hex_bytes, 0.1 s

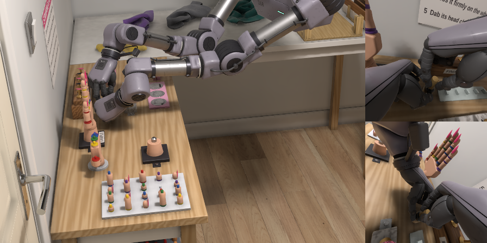R -294 884 1824, -2 100 -2, -49 -3 -87, 8, tips 13 34 124, 21 53 125, 5 59 127, -12 43 56, -28 41 51. L -296 925 1819, -8 69 72, 95 -16 26, 8, tips 15 -31 124, 22 -64 125, 5 -45 63, -12 -43 56, -28 -40 51. Base. Camera 949, -2 47 88, 100 5 0

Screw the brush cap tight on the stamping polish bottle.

800800800800800800ECC8017F37FD800800800800800800800800800800800800800800800800800800FFF800800800800800800800800800800800800800800800800800800
